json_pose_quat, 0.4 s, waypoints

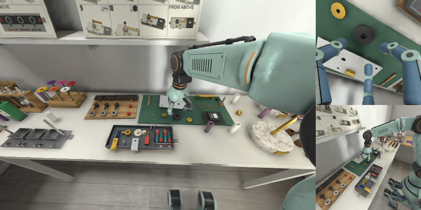R 478 146 70, 8 2 -100, 2 100 2, 60, tips 0 -52 147, 27 16 148, -27 16 148. Base. Head 3 45. Camera 104 214 468, 70 3 -71, 5 -100 0
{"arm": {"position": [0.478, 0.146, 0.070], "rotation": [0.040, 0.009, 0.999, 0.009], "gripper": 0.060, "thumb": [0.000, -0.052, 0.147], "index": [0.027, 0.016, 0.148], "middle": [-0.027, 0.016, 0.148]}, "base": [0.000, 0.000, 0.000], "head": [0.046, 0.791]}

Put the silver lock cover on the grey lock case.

{"arm": {"position": [0.561, 0.140, 0.062], "rotation": [0.107, 0.008, 0.994, 0.021], "gripper": 0.032, "thumb": [0.000, -0.027, 0.147], "index": [0.019, 0.010, 0.147], "middle": [-0.019, 0.010, 0.147]}}
